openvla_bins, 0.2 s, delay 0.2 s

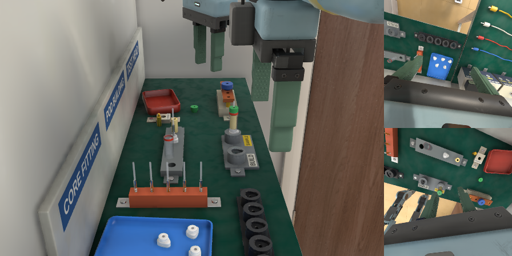R 31 -128 758, 1 89 46, -51 -39 76, 44. L 83 -17 431, 1 89 46, 1 46 -89, 110. Base. Camera 1206, -1 -89 -46

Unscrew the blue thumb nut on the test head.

133 125 145 129 199 165 102 128 128 128 128 128 128 255 128 128 128
